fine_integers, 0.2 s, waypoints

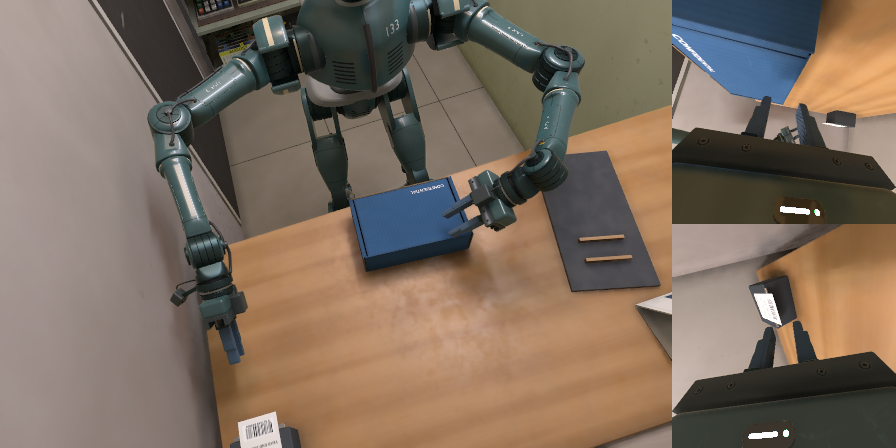R 707 -444 133, 82 -1 -57, -57 3 -82, 26. L 562 51 128, -7 -76 -65, 100 -8 0, 36. Base. Camera 967 -194 971, -49 1 -87, 24 96 -13
70651,-44356,13260,-16133,16703,-8501,2585,56181,5081,12798,17856,16443,-8330,3600,0,0,0

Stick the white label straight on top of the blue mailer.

70660,-44322,13284,-16127,16711,-8496,2585,56179,5104,12796,17858,16436,-8346,3600,4286,-965,233
